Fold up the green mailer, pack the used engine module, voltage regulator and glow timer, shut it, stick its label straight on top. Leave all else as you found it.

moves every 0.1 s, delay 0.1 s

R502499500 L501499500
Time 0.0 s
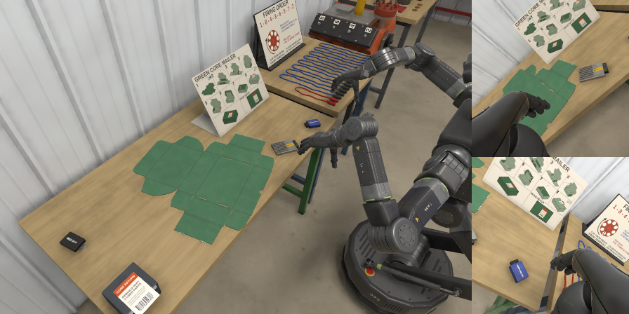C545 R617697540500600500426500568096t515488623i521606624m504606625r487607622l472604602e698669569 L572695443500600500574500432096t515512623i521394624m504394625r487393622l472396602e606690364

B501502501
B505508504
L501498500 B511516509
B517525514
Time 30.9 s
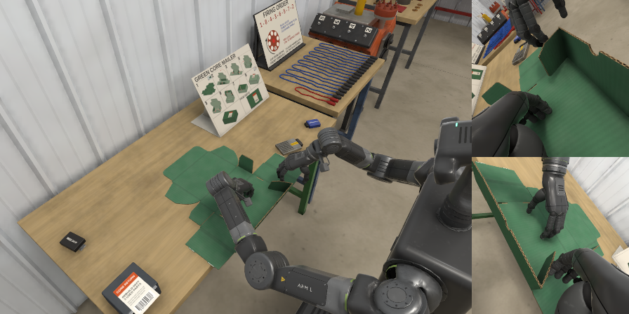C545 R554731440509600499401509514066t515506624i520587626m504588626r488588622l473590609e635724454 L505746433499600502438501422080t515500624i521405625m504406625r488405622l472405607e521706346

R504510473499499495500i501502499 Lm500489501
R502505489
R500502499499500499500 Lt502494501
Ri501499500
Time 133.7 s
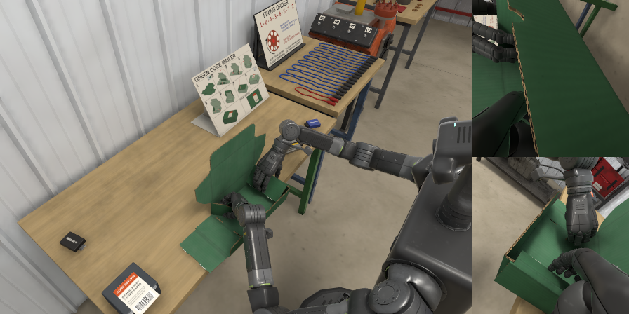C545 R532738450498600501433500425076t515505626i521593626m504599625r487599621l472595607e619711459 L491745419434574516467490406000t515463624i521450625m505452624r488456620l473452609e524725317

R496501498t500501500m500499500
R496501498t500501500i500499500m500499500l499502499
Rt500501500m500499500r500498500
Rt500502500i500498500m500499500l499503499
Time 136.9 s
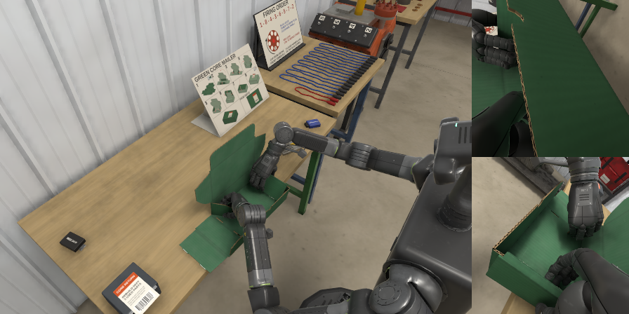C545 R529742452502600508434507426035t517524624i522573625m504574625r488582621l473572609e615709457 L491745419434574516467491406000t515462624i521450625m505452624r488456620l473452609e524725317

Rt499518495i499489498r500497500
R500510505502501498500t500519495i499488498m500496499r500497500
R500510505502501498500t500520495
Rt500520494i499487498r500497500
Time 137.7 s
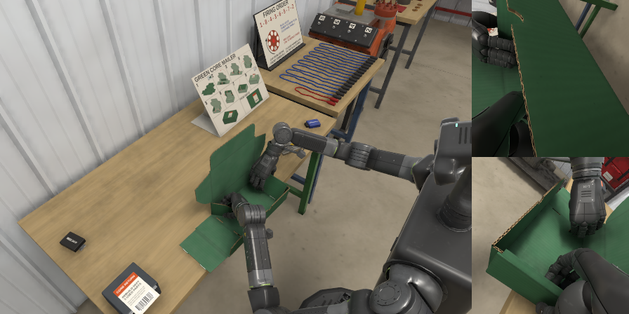C545 R529742452503600509434508426033t517526623i522574625m505575625r488575621l473572609e614708457 L491745419434574516467491406000t515462624i521450625m505452624r488455620l473452609e524725317

R504508508492500507500t501524492i499484497m500493499r500497500
R505507509490501510500t501525491r500497500
R504507509489500510500i499481496m500492498r500496499
R504506509489500510500i498479495m500490497r500495499
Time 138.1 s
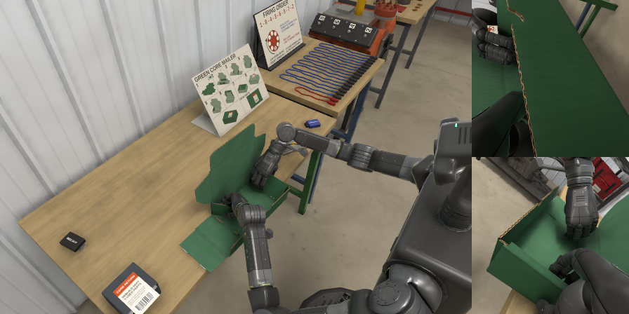C545 R530742453492600496434492425030t517531622i522576626m505576625r488575622l473572609e620713457 L491745419434574516467491406000t515462624i521450625m505452624r488455620l473452609e524725317

R504505508490500509500t501522493i498477494r500494499
R502506506498501502500t500523492i498475493m500488496l500498500
R500507503506502494500
R499508502510502490500t500523491i499473493m500487496r501493498
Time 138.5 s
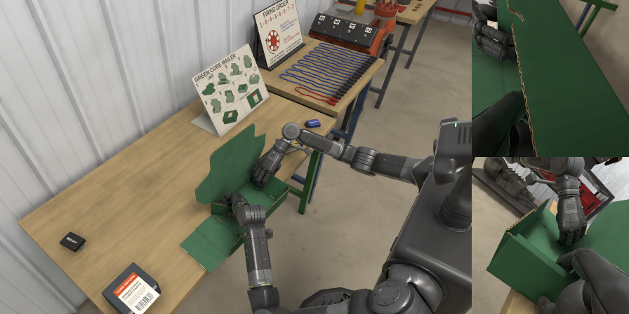C545 R530742454484598488436481426028t518533622i521575626m505576625r487574622l473571609e621714457 L491745419434574516467491406000t515462624i521450625m505452624r488455620l473452609e524725317

R500509502510502490500t501525490r501493498l500498500
R500509504507501493500t501527489l500498500
R501510505t501529488r500496500l500498500
Rt501531487i500475493r500496500l500499500
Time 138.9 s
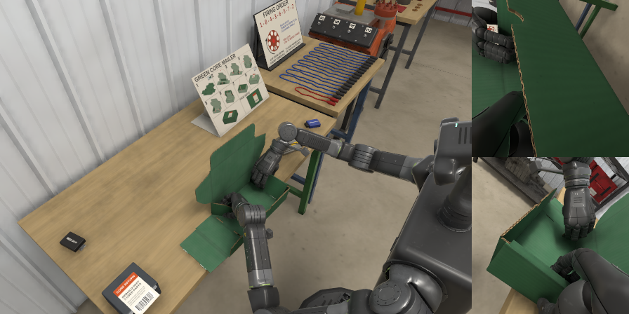C545 R530742454493600499434495425027t518531623i521573625m505573624r488572621l473569609e618711458 L491745419434574516467491406000t515462624i521450625m505452624r488455620l473452609e524725317

Rt502533485i499476493m500490498l500501500
R502510505
R502509504501501498500 L503509500
R501508503 L503506500
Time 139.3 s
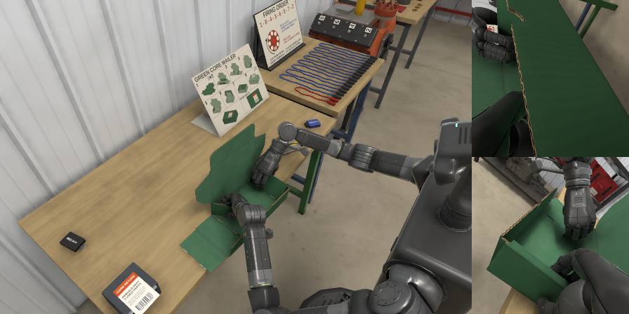C545 R530742454493600499434494425027t518531623i520573625m504573624r488572621l473569609e619711458 L491745419435574516467490406000t515462624i521449625m505452624r488455620l473452609e524725317

R501506502500500499500 L503503500
R501505501t502533484r500495499l500499500 L504501500t504470486i499517492m499506496r501502499
L504498500t501491497i500505498m500502499r500501500
R501505501501501499500 L503496500t500501500i500499500m501500500r500499500l500499500
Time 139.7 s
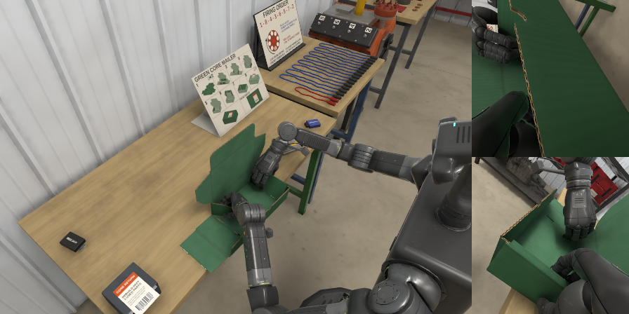C545 R530742454492600498435493424027t518531623i520573625m504573624r487571621l473569609e619712458 L492745419435575515467489406000t515462624i520448626m504452624r488455621l473452609e524725317

L503494501t500502500m501499500r500499500l500498500
L502490500t500499500l500499500
L501475500t500499500i500499500r500499500l500499500
L500460498t500503499i500496500m501496500r500496499l500496500
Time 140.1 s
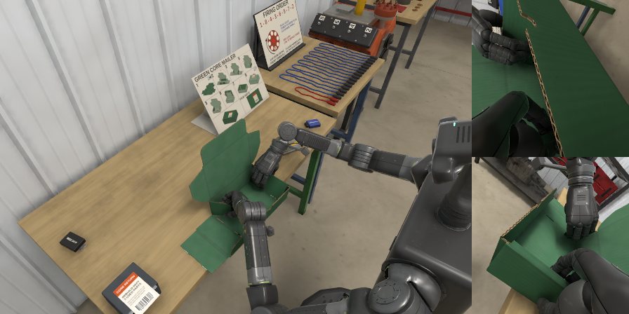C545 R530742454492600498435494424026t517531623i520573625m504573625r487571621l473569609e619712458 L492737419436575515466490406002t515466625i520448626m505450624r487453621l473451609e522723318

L501454493500497497500t500509499i500488500m500487501r499486500l499486501
L502459486500493493500t500515499i500484500m499483501r499476500l499480501
L502470484501488489500t500516500i500481500m499481501r500475501l498479501
L501482484501483485500t500516501i501481500m499484501r501479501l500481500
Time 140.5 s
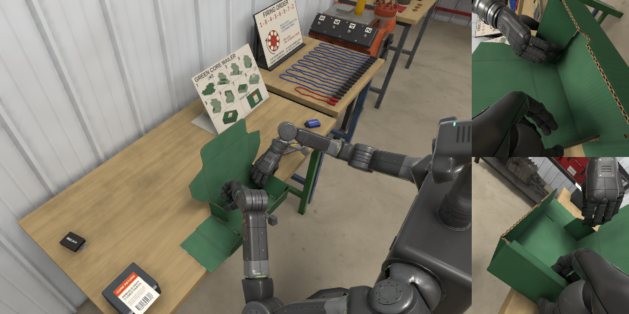C545 R530742454492600498435494424026t517531623i520573625m504573625r487571621l473569609e619712458 L493723414443582508477494403037t515482624i520428626m505430625r487427621l472428610e518718320

L501489486501481483500t500516501i501482500m499482501r501485501l500480499
L500492487500481483500t500517500i500483500m499481500r500483500l501484498
L500493487500481483500t500517500i500483500m500480500r500483500l501486497
L501493488501481483500t500517499i500484500m500481500r500485500l500488495
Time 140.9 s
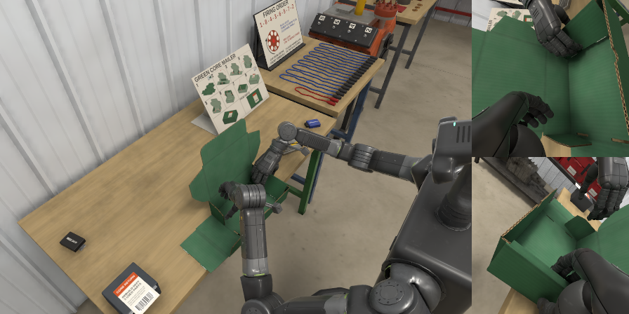C545 R530742454492600498435494424026t517531623i520573625m504573625r487571621l473569609e619712458 L494720408465593497503498400083t515503625i521405626m504406626r487405622l473406607e519718323

L501495489502480483500t500512498i500489499m500485499r500488500l500488495
L502497490502480484500i500492498m500491499r500492500l500492496
L503498492503480485500i500496499r500494500
L504499493505479486500
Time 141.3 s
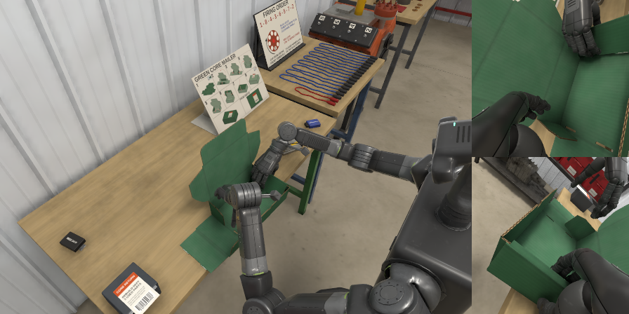C545 R530742454492600498435494424026t517531623i520573625m504573625r487571621l473569609e619712458 L496719405486599494528498404096t515512623i521395624m504394625r487395622l473397603e520719325

L505500494505479487500
L506501496505479487500
L506502497506478488500
L506503497506478488500
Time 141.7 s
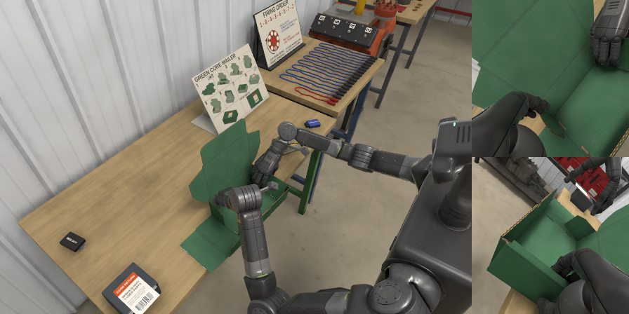C545 R530742454492600498435494424026t517531623i520572625m504573625r487571621l473569609e619712458 L499720403507600503559498419096t515512623i521394624m504394625r487394622l472396602e524723326

L506503497506479488500
L506503497505481489500
L504501498503488494500
hold
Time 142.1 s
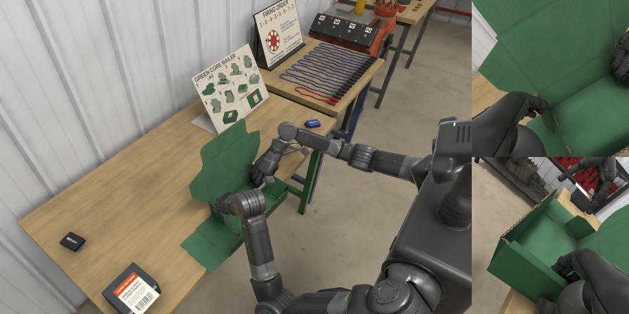C545 R530742454492600498435494424026t517531623i520573625m504573625r487571621l473569609e619712458 L501721402518598512575495434096t515512623i521394624m504394625r487394622l472396602e529727327

hold
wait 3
L501499499
L501498498
hold
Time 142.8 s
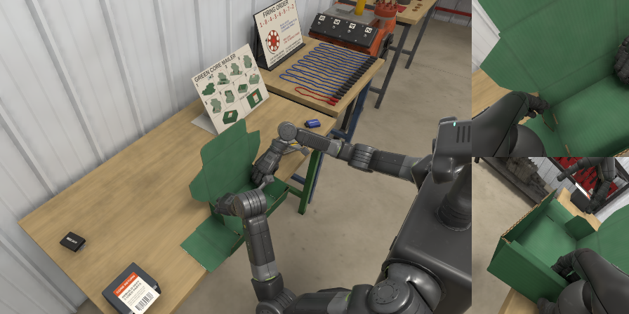C545 R530742454492600498435494424026t517531623i520572625m504573625r487571621l473569609e619712458 L501721402517598512575495434096t515512623i521394624m504394625r487394622l472396602e529727327

hold
hold
hold
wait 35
Ri500477494m500490497l500501500 L496504500499500498500
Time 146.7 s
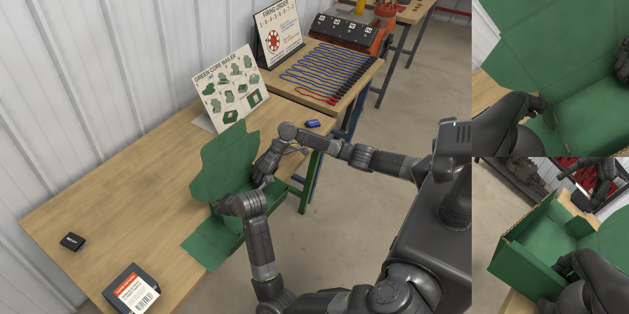C545 R530742454492600498435494424026t517532623i520572625m504573625r487571621l473569609e619712458 L501721402518598511575494434096t515512623i521394624m504394625r487394622l472396602e529727327

L492509500498499497500
L492510499498499497500
L496508499
Rl500499500 L501507499498500499500
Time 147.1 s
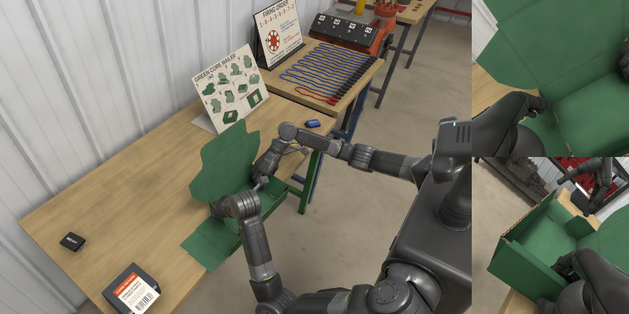C545 R530742454492600498435494425026t517531623i521572625m504572624r487571621l473569609e619712458 L499725402521597509575490434096t515512623i521394624m504394625r487394622l472396602e529727327

L504506498498500498500
L505504498498500498500
L505505498498500498500
L504505499m499501501
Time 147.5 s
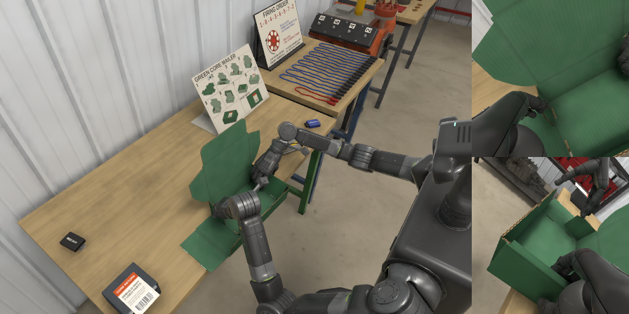C545 R530742454492600498435494425026t517532623i521572625m504572624r487571621l473569609e619712458 L500726402522597508575488435096t515512623i521394624m505393624r487394622l472396602e529728327

L503504499
L502503499499500498500
hold
hold
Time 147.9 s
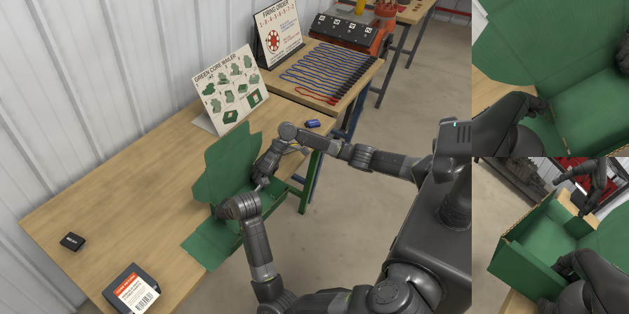C545 R530742454492600498435494425026t517532623i521572625m504572624r487571621l473569609e619712458 L501727401523597507575487435096t515512623i521394624m504395625r487394622l472396602e529728327

L500501500
Lm499498500
hold
Lm499497500
hold
hold
Lm500496500
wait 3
Lm500495499
hold
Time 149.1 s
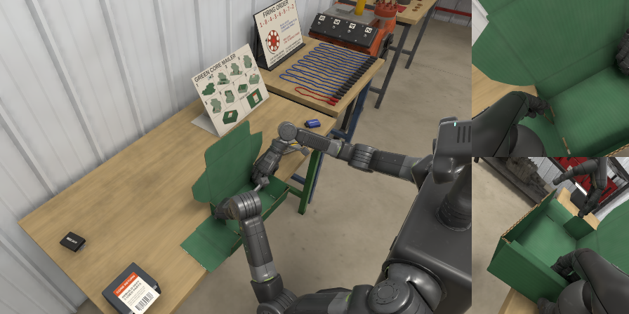C545 R530742454492600498435494425026t517532623i521572625m504572624r487571621l473569609e619712458 L501726401523597507575487435096t515512623i521394624m504395626r487394622l472396602e529728327

hold
hold
hold
Lm499495499
hold
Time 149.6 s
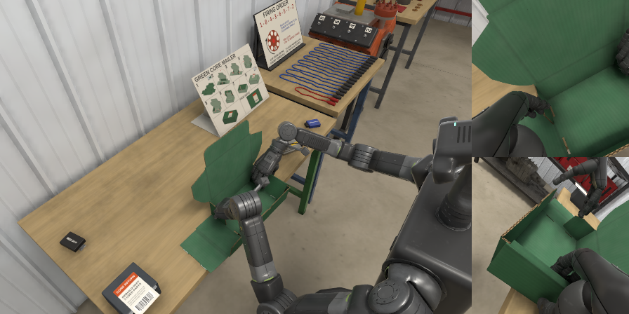C545 R530742454492600498435494425026t517532623i521572625m504572624r487571621l473569609e619712458 L501726401523597507575487435096t515512623i521394624m504394625r487394622l472396602e529728327

hold
hold
hold
hold
hold
Lm500495500
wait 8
Lm499494499
hold
hold
hold
hold
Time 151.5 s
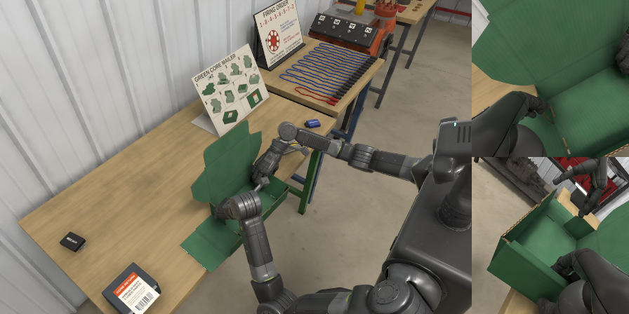C545 R530742454492600498435494425026t517532623i521572625m504572624r487571621l473569609e619712458 L501726401523597507575487435096t515512623i521394624m504394625r487394622l472396602e529728327

Rt501519493i500487497m500494498r500498500
Rt500502500i500499500m500499500r500499500
Rt500499500i500501500m500501500r500501500l500501500
Rt500499500i500501500m500501500r500502500l500502500
Rt500499499i500501500m500502500r500502500l500503500
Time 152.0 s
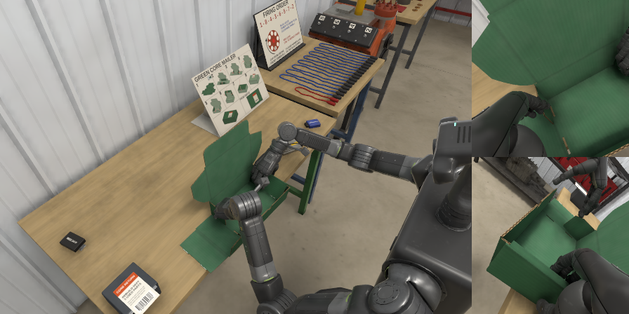C545 R530743454492600498434494425032t517528623i521575626m504575625r487573621l473570609e619712458 L501726401523597507575487435096t515512623i521394624m504393625r487394622l472396602e529728327

Rt500499500i500501500m500502500r500502500l500504500
R501503500t499489500i500505500m500507500r500507500l500509500
Rt498487501i500505500m500507501r501508500 Lm499496500
Rt498489501i500505500r501505500
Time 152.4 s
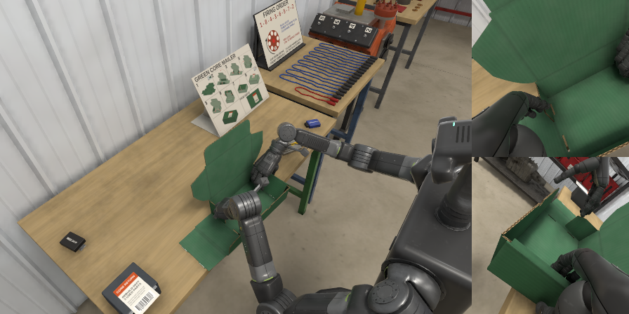C545 R530744454493600499434494425046t516520624i521581626m504581625r487580621l473578609e619712457 L500727402523597507575487435096t515512623i521394624m504389625r487394622l472396602e529728327

Rt499496501m500500501r500499500 Lm500501500
Rm500497500r500497500
Rt500501500i500499499r500497500 Lm500502500
R500498499i500498500m500497500 L502501499m500503501
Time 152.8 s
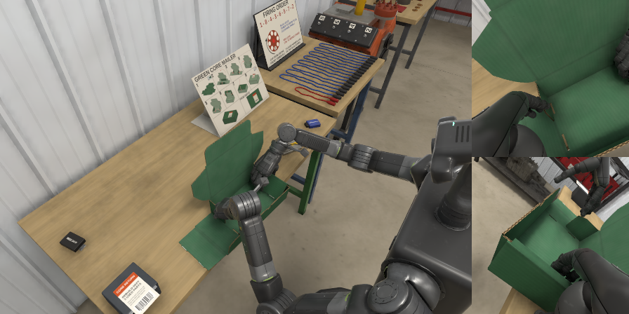C545 R530744454493600499434495425051t515516624i521582625m504581626r488579621l473579609e619712457 L501727401524597507575487435096t515512623i521394624m504391625r487394622l472396602e529728327

R500496498501500499500i500498500m500497499 L502502499501501501500
R499494497501500498500i500497500m500497499 L502502499502501502500m500502501
R498494496501500497500i500496500 L502502498502500502500m500501500
R498494496501500497500m500499500 L502502498502499502500m500501500
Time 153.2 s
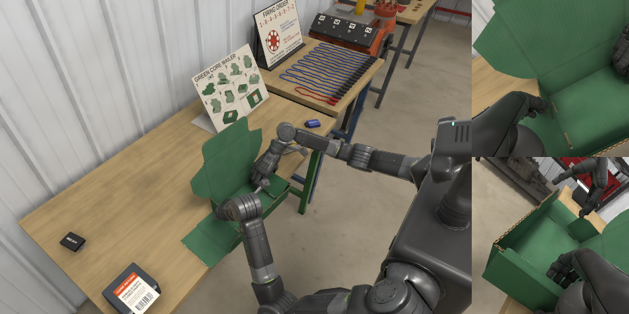C545 R529742453496600500434497425050t515515624i521580625m504579625r488578621l473579609e618711457 L501728401522597509574489434096t515512623i521394624m504393626r487394622l472396602e530729326

R498494496501500497500t500509499i500497500m500499500r500497500l499497500 L502502499502500503500
R499495497501500498500t501517498i500494500m500497500 L502502499503500504500
R499496497501500499500t501521496i500492499m500495499l500498500 L502504498504500505500
R500496498t500510498i500494499m500497499 L502505498506500506500
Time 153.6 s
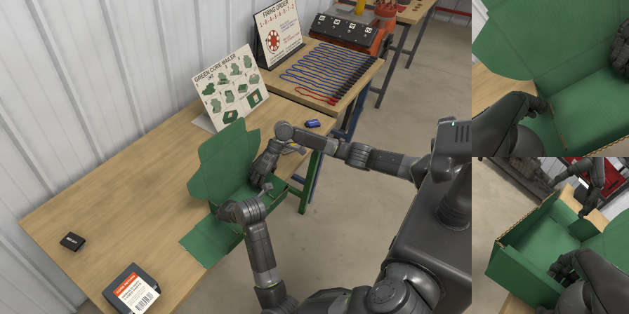C545 R528741452499600501434500425035t516526623i521577625m504576625r488575621l472577609e616709457 L501730401515598513575497434096t515512623i521394624m504394625r487394622l472396602e532732323

R500496499501500500500t500505499i500493499m500495499r500495500l500496500 L502505498506500506500
R500496499501500499500t499501500i500495499m500497500 L503505498506500506500
Rt499500501i500497500 L503505498506500507500
Rt499500500r499500500 L502504499505500506500
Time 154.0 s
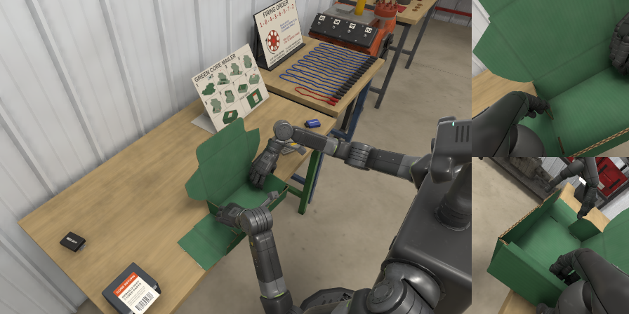C545 R528740452500600502434501425037t515523624i521575625m504574625r488572622l472573609e615709457 L502732401506597522575510434096t515512623i521394624m504394625r487394622l472396602e537736317

R501498499t500501500i500499500l500499500 L501502499503500503500
Rt500501500i500499500m500500501r500501500
Rt501500500i500501500m500501501r501499500
hold
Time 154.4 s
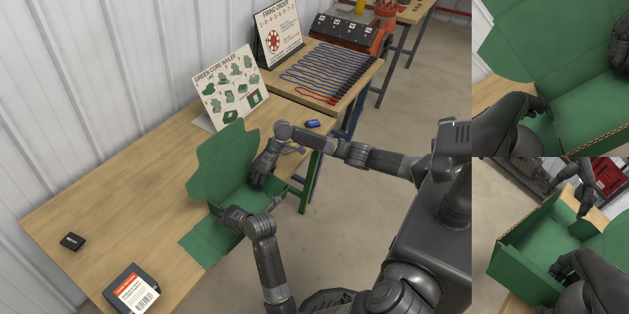C545 R528739452500600502434501425039t515521624i521575625m504575626r488572622l472572609e615709457 L502733401505597523575512434096t515512623i521394624m504394625r487394622l472396602e538737315

Rt500499500
Rt499501500i500498500m500499500l500499500
R501499499i500499500
Rt500501500
R501499499
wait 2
R501499499
hold
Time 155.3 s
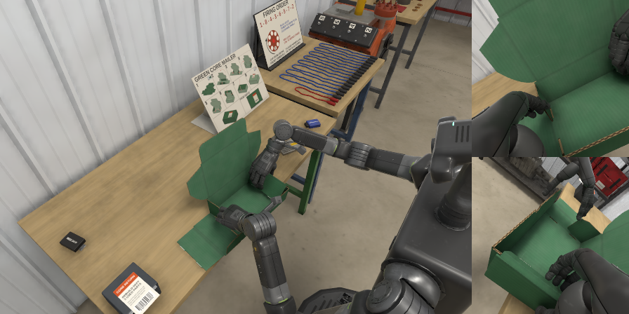C545 R528739452500600502434501425039t515521624i521575625m504575626r488571622l472571609e615709457 L502733401505597523575512435096t515512623i521394624m504394625r487394622l472396602e538737315

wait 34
L501489500
L499479501
L494477505499501499500
L490483509
